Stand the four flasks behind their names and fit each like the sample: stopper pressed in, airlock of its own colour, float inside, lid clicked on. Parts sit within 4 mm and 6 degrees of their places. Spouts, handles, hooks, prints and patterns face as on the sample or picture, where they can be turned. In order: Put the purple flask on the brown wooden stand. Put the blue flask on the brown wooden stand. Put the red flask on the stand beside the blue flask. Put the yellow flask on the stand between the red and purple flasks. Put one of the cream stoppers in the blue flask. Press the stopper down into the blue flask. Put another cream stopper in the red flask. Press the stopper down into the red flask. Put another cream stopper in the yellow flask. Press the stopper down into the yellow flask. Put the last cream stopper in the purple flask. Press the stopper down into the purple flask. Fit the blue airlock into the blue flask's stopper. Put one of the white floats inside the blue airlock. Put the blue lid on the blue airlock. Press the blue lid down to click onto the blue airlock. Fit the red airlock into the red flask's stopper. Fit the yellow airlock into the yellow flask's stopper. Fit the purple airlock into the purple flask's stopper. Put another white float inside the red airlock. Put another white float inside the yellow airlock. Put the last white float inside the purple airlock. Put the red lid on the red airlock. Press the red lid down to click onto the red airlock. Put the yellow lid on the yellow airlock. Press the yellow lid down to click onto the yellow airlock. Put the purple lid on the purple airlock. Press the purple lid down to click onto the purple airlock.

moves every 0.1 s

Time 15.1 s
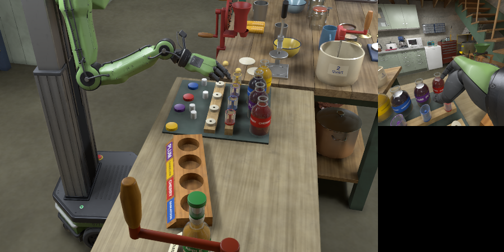C537 R531687573561573531566475430031t515515624i515579626m506544574r490540567e416685571

R533502510488493513500
R530501509488492513500
R528501508489491512500
R526500507489490512500
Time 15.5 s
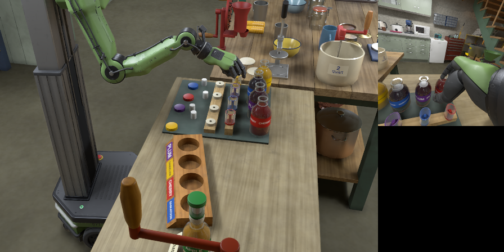C537 R544688576543588523578477442031t515515624i515579626m506544574r490540567e436682579

R524500506490490513500
R523500506490489512500
R522500506491488512500
R521499506491488511500
